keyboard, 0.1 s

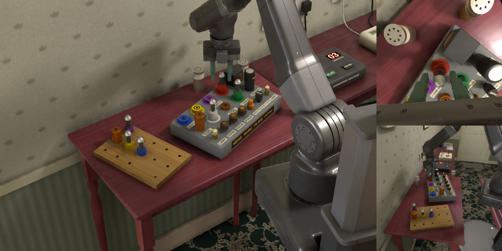R 69 1121 1622, 0 100 0, 100 0 1, 38. Camera 2025, -2 63 78, 100 3 0

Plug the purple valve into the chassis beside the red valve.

> a2 r13 s2 q1
